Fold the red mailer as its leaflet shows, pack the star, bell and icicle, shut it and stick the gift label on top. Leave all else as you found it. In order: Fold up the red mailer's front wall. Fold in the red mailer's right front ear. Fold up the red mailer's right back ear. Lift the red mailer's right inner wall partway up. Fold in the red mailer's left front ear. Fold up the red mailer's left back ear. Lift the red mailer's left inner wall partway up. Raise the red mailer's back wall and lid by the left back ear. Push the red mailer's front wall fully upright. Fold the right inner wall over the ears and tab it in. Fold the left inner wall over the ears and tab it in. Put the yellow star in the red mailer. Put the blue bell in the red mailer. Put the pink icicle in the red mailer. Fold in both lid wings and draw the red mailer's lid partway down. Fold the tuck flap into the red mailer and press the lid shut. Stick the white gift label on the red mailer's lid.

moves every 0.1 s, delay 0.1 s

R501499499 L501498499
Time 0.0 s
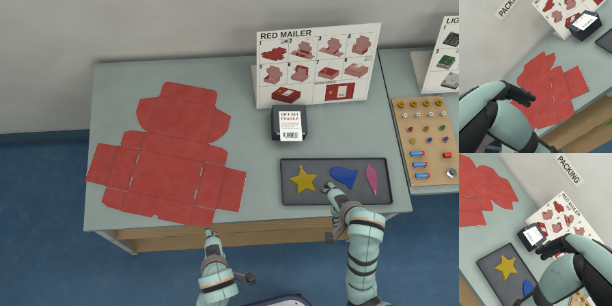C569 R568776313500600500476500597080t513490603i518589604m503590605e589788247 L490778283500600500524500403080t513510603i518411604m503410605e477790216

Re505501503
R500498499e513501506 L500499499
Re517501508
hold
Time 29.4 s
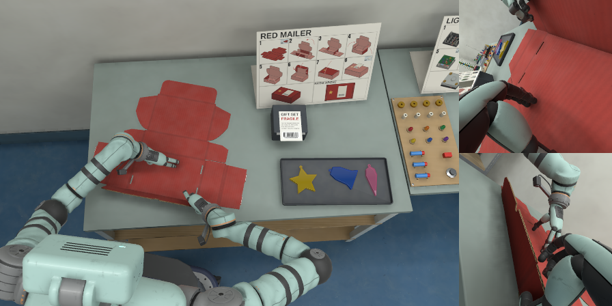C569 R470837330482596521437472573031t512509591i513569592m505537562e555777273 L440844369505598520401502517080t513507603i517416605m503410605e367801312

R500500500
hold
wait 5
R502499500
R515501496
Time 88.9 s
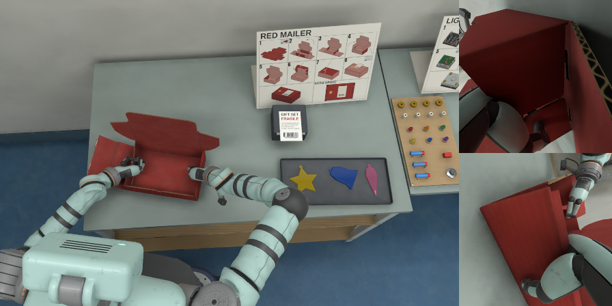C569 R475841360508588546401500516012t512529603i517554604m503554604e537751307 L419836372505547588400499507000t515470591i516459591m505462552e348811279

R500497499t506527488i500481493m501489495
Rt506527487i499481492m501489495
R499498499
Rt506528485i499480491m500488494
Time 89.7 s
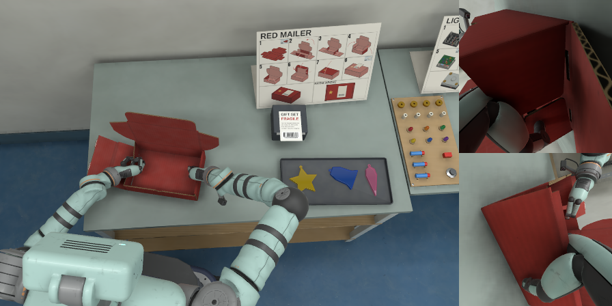C569 R475841360508588546401501515009t512531603i513552604m503552604e537750307 L419836372505547588400499506000t515470591i516459592m505462552e348811279

Rt507531482m500487493
Ri503479490m500487493
Rt507532481i503478490m500487493
hold
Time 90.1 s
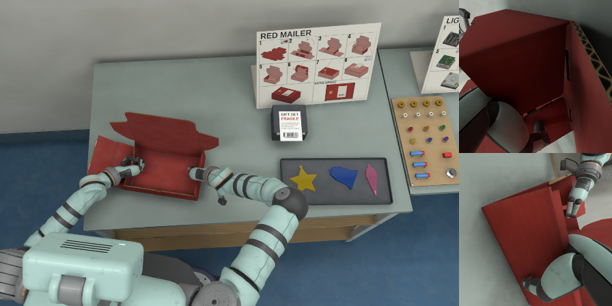C569 R475841360508588546401501516007t512531603i515552604m503552604e537750307 L419836372505547588400499506000t515470591i516459592m505462552e348811279

R499498499
hold
hold
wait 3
R499496500501497505500t503517493i499489496m501494497 Lt503477484i506521477
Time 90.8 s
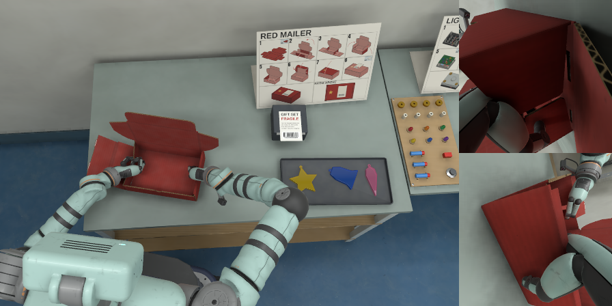C569 R475841360508588546401500516006t513532602i518550604m503550603e537750307 L419836372505547588400499506000t515470591i516459592m505462552e348811279

R498494500502495511500t500499500i500499500m500499500
R498494500503493514500i500501500m500501500
R499494500503492514500t500500499i500502500m500502500
R499494500503493513500t500502499i500502500m500503500
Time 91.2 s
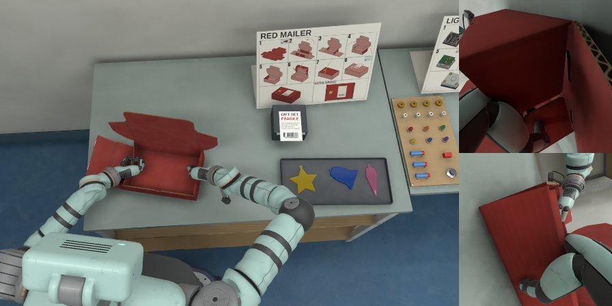C569 R473839360490587548401485507013t514526604i517552605m503552603e542756302 L419836372505547588400499506000t515470591i516459592m505462552e348811279

R498494500502494512500t499503499i500502500m500503500
R497496500502495510500t498495499i500509500m500510500
R497498499502496507500t498488500i501517500m500515501
R498498499501498504500t498487499i501519499m500514501
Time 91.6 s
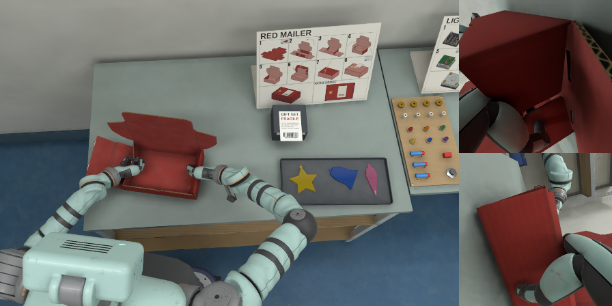C569 R472838360472583549405469498028t514518604i517560605m503559604e544764296 L419836372505547588400499506000t515470591i516459592m505462552e348811279

Rt498489499i501515498m501507501
Rt499495500i500509499
Rt500500501i500503500
Rt501503501i500495501
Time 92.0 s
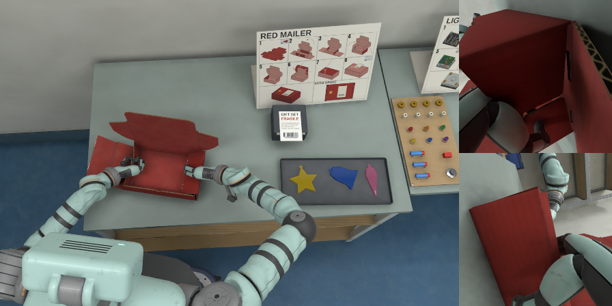C569 R472837360470582549406467497054t512507604i518578604m503569605e544766295 L419836372505547588400499506000t515470591i516459592m505462552e348811279

Ri500491501
Ri500492501m500499501
R500500499i500494501
Ri499494500
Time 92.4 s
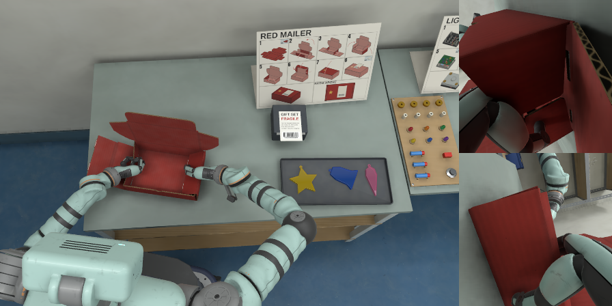C569 R472838360470582549406467497048t513510604i518572605m503569606e544766295 L419836372505547588400499506000t515470591i516459591m505462552e348811279

hold
Ri499495500
Rm500500499
Ri500495500
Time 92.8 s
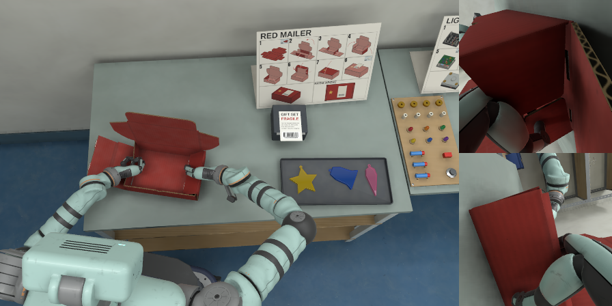C569 R472838360470582549406467497046t513510605i517569605m503568606e544766295 L419836372505547588400499506000t515470591i516459591m505462552e348811279

R500500500
R500501500
R499503500
R499505499
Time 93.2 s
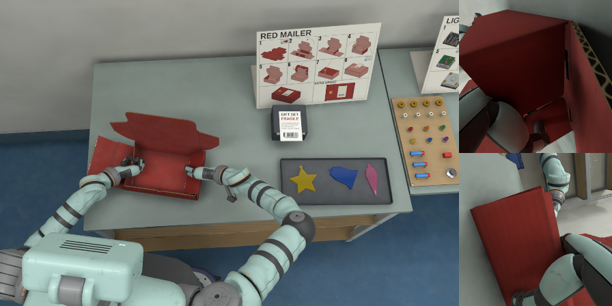C569 R472839360470582549406467497045t513510605i517567605m503568605e544767296 L419836372505547588400499506000t515470591i516459591m505462552e348811279

R499506499
R498506500i501499500
R498506500i501500500
R498508500i501501500
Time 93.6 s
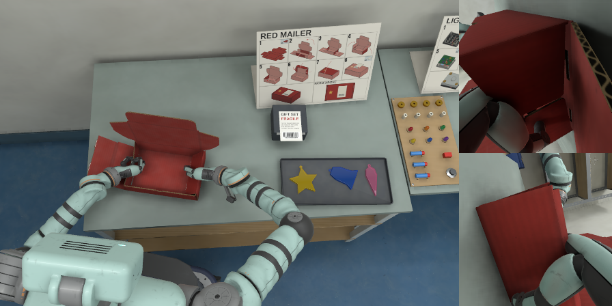C569 R471840360470582549406467497045t512509604i518566605m503568605e543769296 L419836372505547588400499506000t515470591i516459591m505462552e348811279

R498510500
R498512500t501502500i500502500
R499512500t501503500
Rt501504500
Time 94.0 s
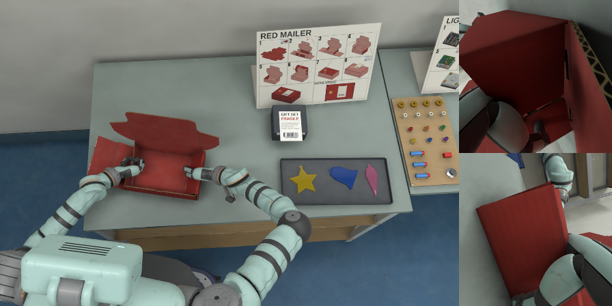C569 R470841360471583547405468498048t512507604i518568605m503568605e542768297 L419836372505547588400499506000t515470591i516459591m505462552e349811279

Rt501505500
Rt502505500
hold
Rt502506500
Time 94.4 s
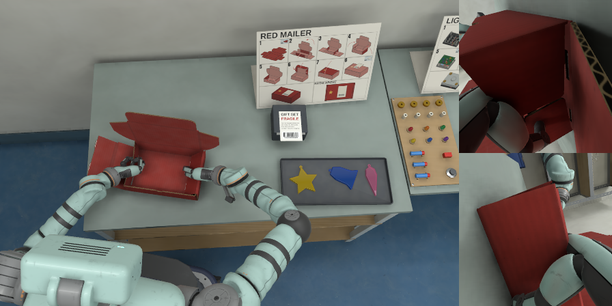C569 R470842360471584547405468499048t512508604i518568605m503568605e542768297 L419836372505547588400499506000t515470591i516459591m505462552e349811279

Rt502504500
R501505501t501502500i500495500m500495500
R504498502504498502500t501501500
R505494502503499499500i499500500
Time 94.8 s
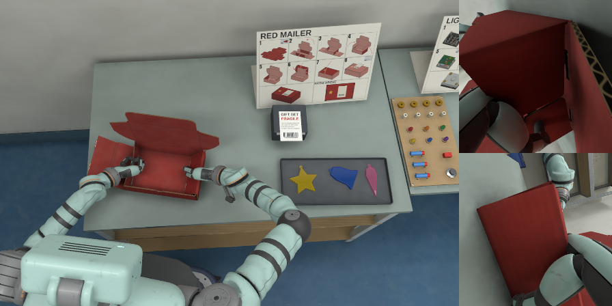C569 R471841361471583547405468498045t512508604i518566605m503565605e542768297 L419836372505547588400499506000t515470591i516459591m505462552e348811279

R503492501502502495500m500496500
R501493499500505491500m500496500
R500496498499506488500m500498500
R499499498499507487500t501519498i500488499m500495499
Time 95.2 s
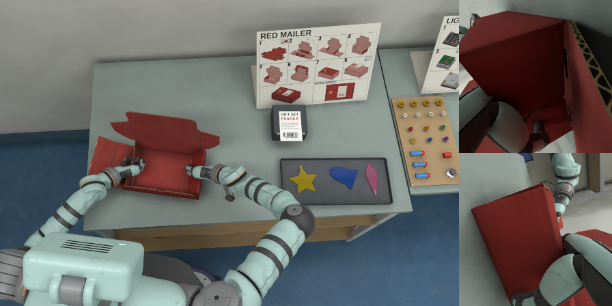C569 R472839361482586548402479503044t513509604i517568605m503562605e543762299 L419836372505547588400499506000t515470591i516459591m505462552e348811279

R499501499499507488500t503535491i500477495m500490497
R500502499498507488500t504543483i500472491m500486495
R499503499497507487500t504534485m500490496
R499502500498505490500t503527485i499482492m501487496
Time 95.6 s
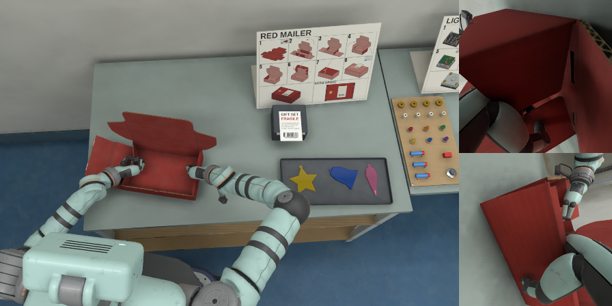C569 R473841361507588546401500515004t514533600i518549602m503550601e536750308 L419836372505547588400499506000t515470591i516459592m505462552e348811279

R499500499500502495500t503525487i499482493
R501500499t503526486i498481492m500489497
R503501499t503528484i498480491m500489496 Lt502477485i506521476
R504501499t504530482i499479490m500487495
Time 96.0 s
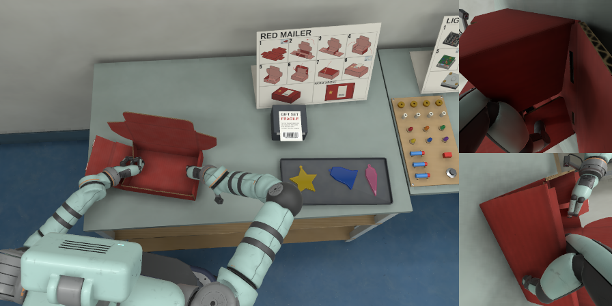C569 R473841361512588546402505517003t514532602i517548602m504548602e534748309 L418836372505547588400499506000t515470591i516459592m505463552e348811279

R504501499t504531481i499479490m501487495
R503501499
R503501499
Rm498486493
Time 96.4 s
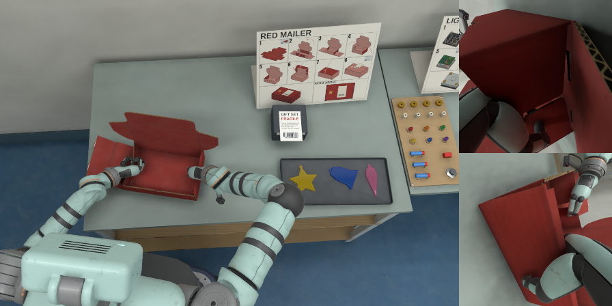C569 R475841361512588547401505517003t514532602i518547603m507547604e534748309 L419836372505547588400499506000t515470591i516459592m505463552e349811279

R502502499500499501500
R502501499500499503500
R502500500500498504500
R502500500
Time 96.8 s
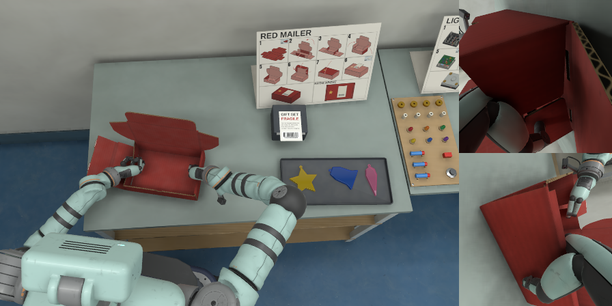C569 R475841360508588547401501515003t512532602i517547603m501547604e536750307 L419836372505547588400499506000t515470591i516459592m505463552e349811279

hold
Rm504486492
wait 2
R501500500500499502500t504526487i500485493m504487493
R501501500501498505500t503519492i500490496m504489494
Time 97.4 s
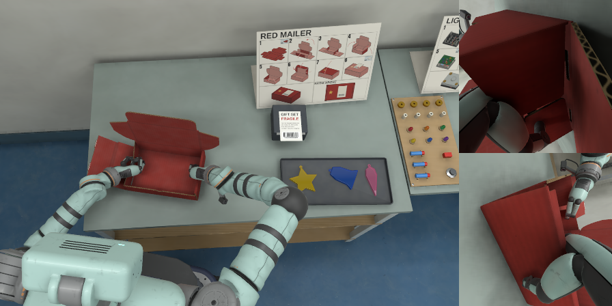C569 R475841360507588547401501514003t512531602i517547603m500547604e537750307 L419836372505547588400499506000t515470591i516459592m505463552e348811279

R501502500501498506500t502512496i501494498m504491495
R501504500501498505500t502508497i503497499m503493496
R501506499t501506499i501499500m500495497
R501507499500499502500t500504499m500496498
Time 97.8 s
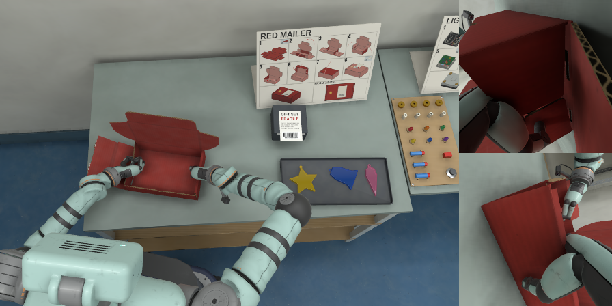C569 R475841361500588548401494511004t512530603i517547604m504547604e540754304 L419836372505547588400499506000t515470591i516459592m505463552e348811279

R501508499t501503500i500500501m500497499
R501509499t502505499i500499500m500499501
R501510500t502504499
R502510500i500500499
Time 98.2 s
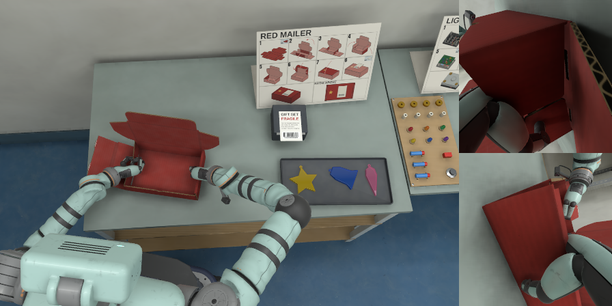C569 R475842360499588547401493511006t511528603i517547604m504547604e539755304 L419836372505547588400499506000t515470591i516459592m505463552e348811279

R502510500t502504499
R502511500i500501500
Rm500500499
R503512500t502504499
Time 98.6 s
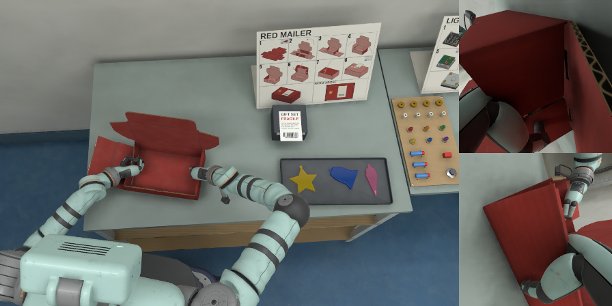C569 R474842360499589546401493511007t511528603i517548604m504547604e539755305 L418836372505547588400499506000t515470591i516459592m505463552e349811279

hold
hold
R502508500m500499500
R502503500
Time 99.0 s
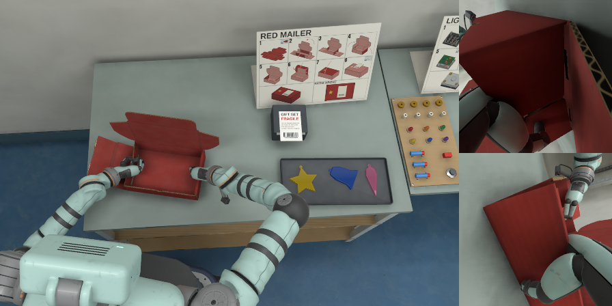C569 R474843360499589545401493512007t511528603i517548604m504547604e539755305 L418836372505547588400500506000t515470591i516459592m505463552e349811279

R502501500
R502501500m500499500
hold
hold
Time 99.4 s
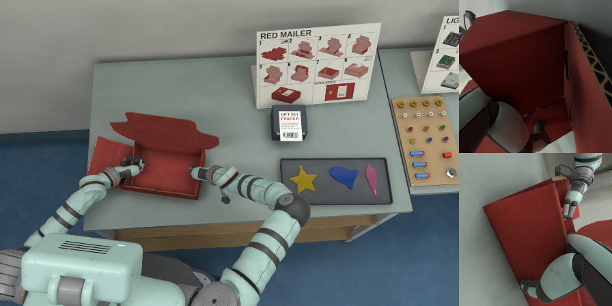C569 R475842360499589546401493511007t512528604i517548604m504547604e539755304 L419836372505547588400499506000t515470591i516459592m505463552e348811279

Rt500503500 L500498500t501483490i504517484
Rt500501500m500499500 L501497500t500495498i501506496
R501500499t500499500i500501500m500501500 L501497500t500501500i500499500
R501498499t500498500i500502500m500502500 Lt500502500
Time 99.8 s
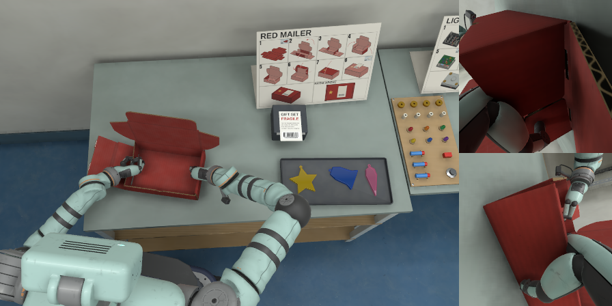C569 R475842361499588547401493511008t512527604i517548604m504547605e539755304 L419836372505547588400499506000t515470591i517459591m505463552e348811279

R501497499t500498500i500503500m500503500 Lt500502500i499498501
R500495499i500502500 L500496499t500503500i499497501
R500494499 L500485498498500500500t500506500i499491500m500500502
R500495499 L500473497494500500500t499510500i498486499e501499506
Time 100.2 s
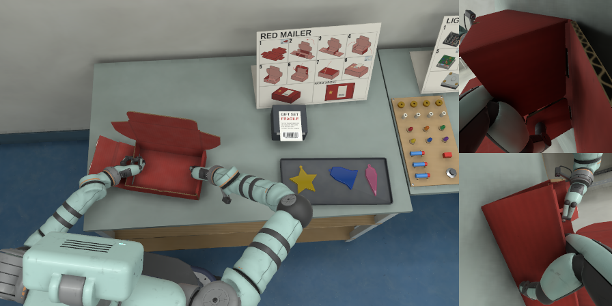C569 R475841361498588547401492511013t512525604i517551604m504550605e540755304 L419835372505547588400499506000t515473591i516457592m505463552e348811279

L499467495484501501500t499509499i498486499m500501507e498494520
L498466493472502503500t499504499i499491500e492485540
L498470491463503504500t500500499m500501506e489474556
L498476491458504505500t500498500i500499500m500500504e490464563
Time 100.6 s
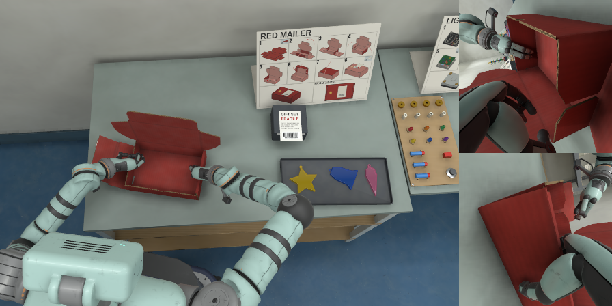C569 R475840360498588548401492510013t512525604i517551604m504551605e541754303 L418823370506567574400499508016t514482591i514442592m505464558e347808287

L497479491457504505500
L497481492460503504500
L498487495475501503500
hold
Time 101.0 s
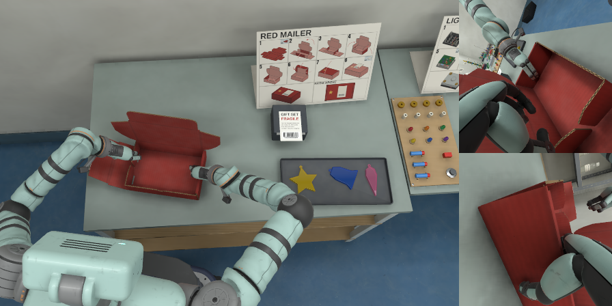C569 R475840361498588548401492510013t512525604i517551604m504551605e541754303 L417815364502598518401499514015t514480591i514441592m505464562e343789314

L500498498498500500500
hold
hold
Lt500502503i500497505m500500504
